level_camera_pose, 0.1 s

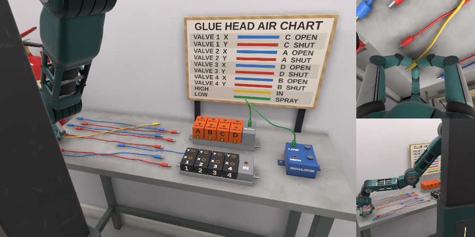R -529 525 818, -1 100 4, 18 4 -98, 11, tips 0 -16 137, 11 7 135, -10 6 135. Base. Camera 534, -3 48 87, 100 5 0
R368631455499600504518504402011t500500500i500500500m500500500 B500500500

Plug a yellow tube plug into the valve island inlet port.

R368632455499600504519504402000t500505497i496497497m503498497
